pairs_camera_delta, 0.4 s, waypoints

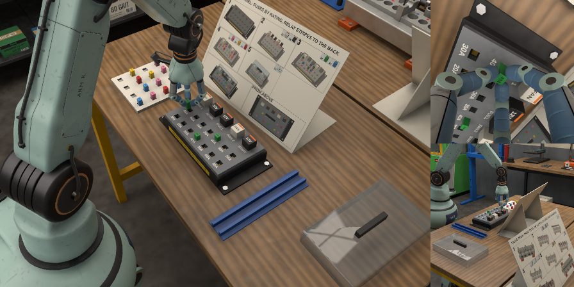R -76 -121 1135, -1 64 77, 81 -44 38, 11, tips 0 -14 146, 11 7 146, -13 7 146. Base. Camera 861, 0 -66 -76

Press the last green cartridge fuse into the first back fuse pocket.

position x=+5 y=+4 z=-1 rotation rx=-0.3 ry=+0.3 rz=-0.2 grip=-11 thumb thumb_x=+0 thumb_y=+6 thumb_z=-3 index index_x=-9 index_y=-5 index_z=-5 middle middle_x=+10 middle_y=-5 middle_z=-5 | base forward=-1 left=+0 turn_left=+0.0
